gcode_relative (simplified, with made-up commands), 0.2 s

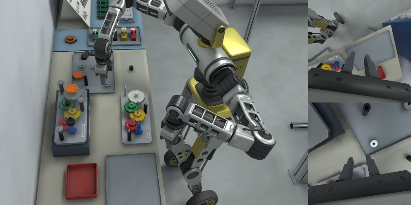R 440 -220 960, 0 0 -100, -50 -87 0, 33. L 333 325 1122, 0 0 -100, 80 59 1, 26. Base. Camera 726 1016 2261, -27 -60 -76, -93 36 5

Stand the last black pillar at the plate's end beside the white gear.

T1 G91 G1 X27.5 Y-34.3 Z-7.5
